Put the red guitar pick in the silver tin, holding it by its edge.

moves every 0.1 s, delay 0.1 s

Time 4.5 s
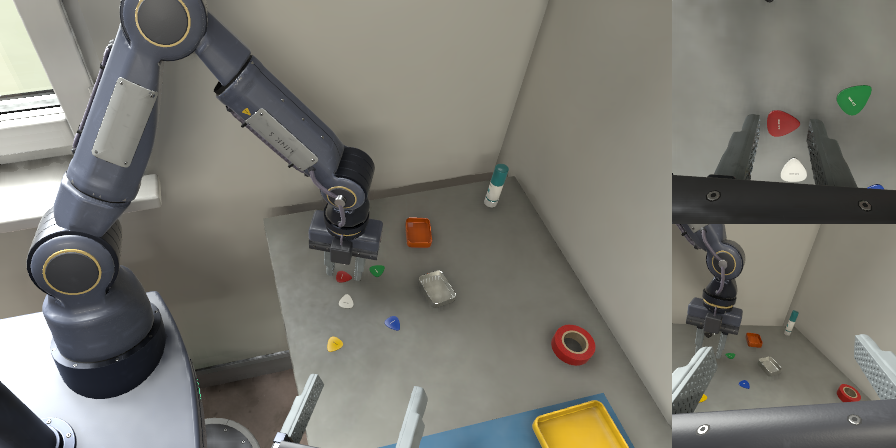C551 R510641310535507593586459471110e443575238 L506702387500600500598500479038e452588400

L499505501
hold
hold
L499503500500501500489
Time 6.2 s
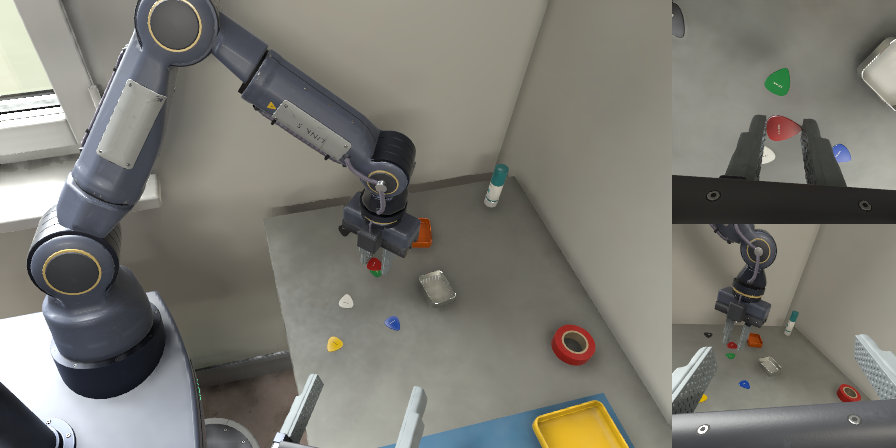C551 R510641310535507593586459471110e443575238 L522691384500600500581500441028e455591401

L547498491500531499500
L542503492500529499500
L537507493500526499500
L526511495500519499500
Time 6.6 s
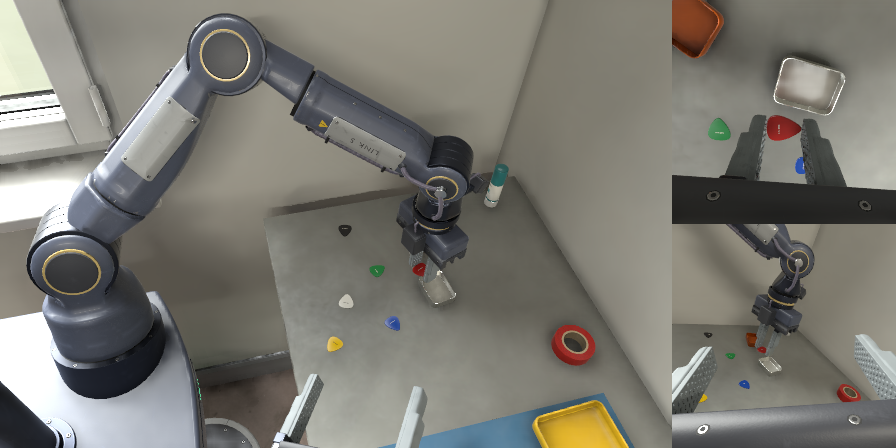C551 R510641310535507593586459471110e443575238 L540691381500600500549500413028e468601400

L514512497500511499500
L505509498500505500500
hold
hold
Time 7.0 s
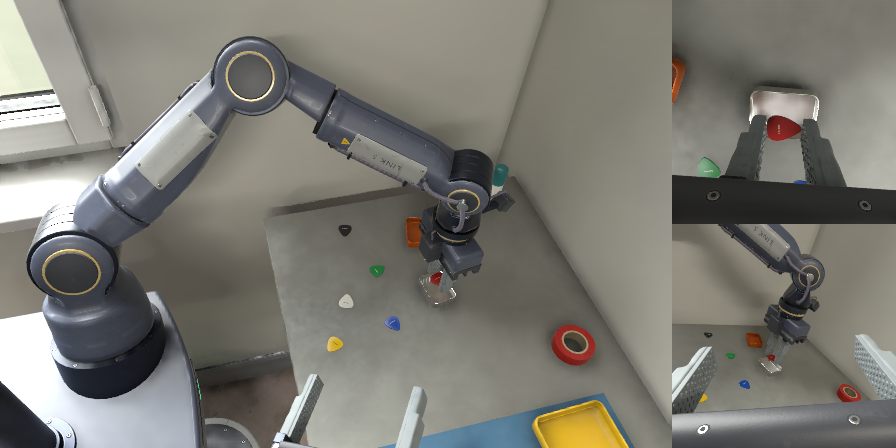C551 R510641310535507593586459471110e443575238 L546695380499600500536500407028e475608399

hold
L499499500500500499500
hold
L499503501
L500508501
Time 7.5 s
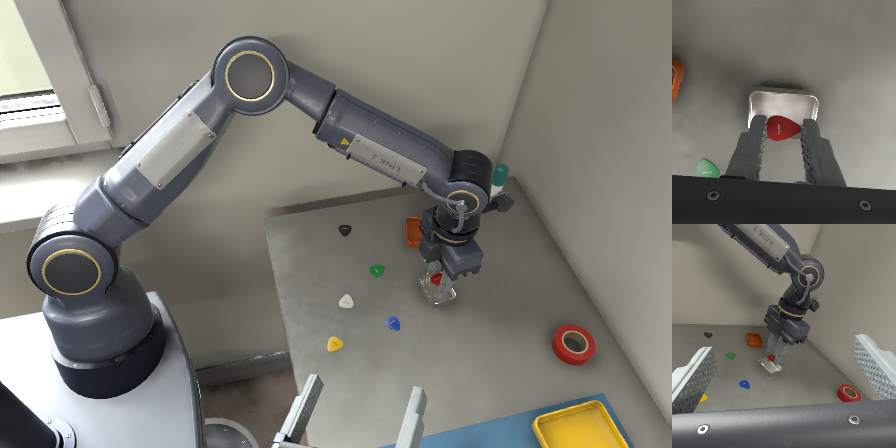C551 R510641310535507593586459471110e443575238 L546695379500600500536500407028e475608399

L500513501500499500500
L500514501
L499512501
L499510500
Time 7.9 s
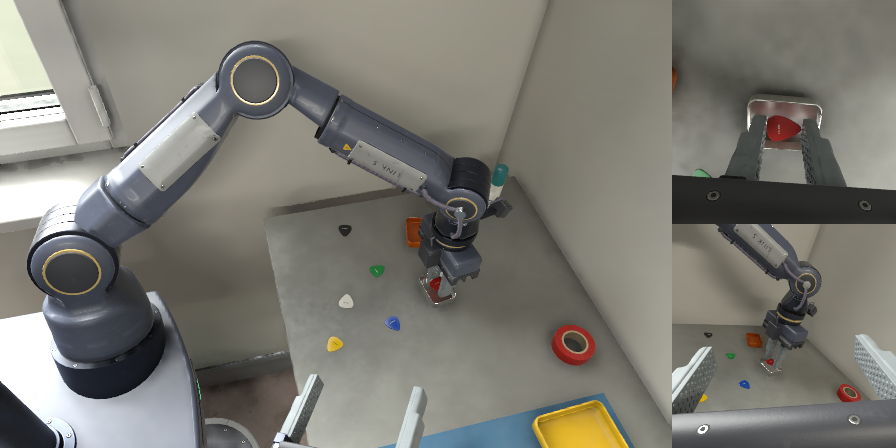C551 R510641310535507593586459471110e443575238 L546700380500600500537500407028e476610399

L499506500
L499503500
L499501501
hold
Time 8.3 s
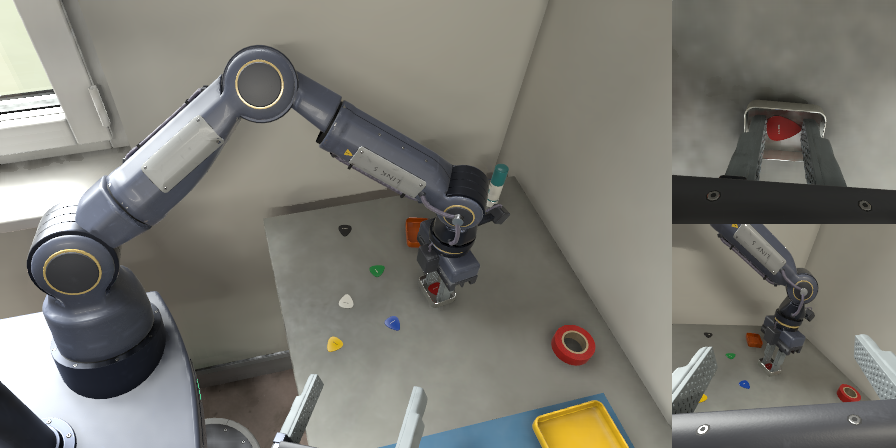C551 R510641310535507593586459471110e443575238 L546703380500600500537500407028e477612399

hold
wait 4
L498499500
hold
hold
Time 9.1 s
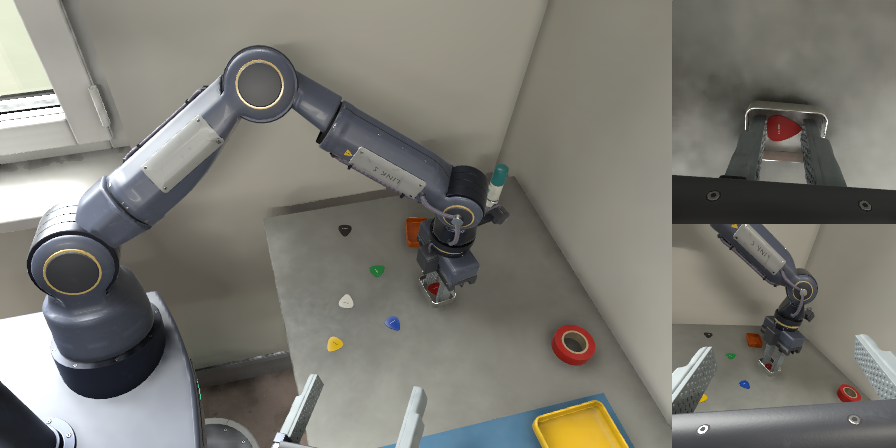C551 R510641310535507593586459471110e443575238 L546703380500600500537500407028e477612399

L500499500500500500505
hold
L499499499
hold
